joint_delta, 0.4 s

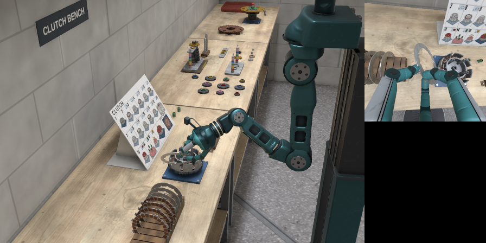R joints 7 -11 139 32 -69 110, 462 -3 1031, 65 -17 -74, -50 -83 -25, 13, tips 0 -21 153, 2 1 143, -18 11 153. Torso joints 760. Base. Camera 274 1362 1905, 13 -87 -47, -99 -13 -2

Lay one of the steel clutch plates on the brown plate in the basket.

R530497520434439356504t500502499i488494490m501499499
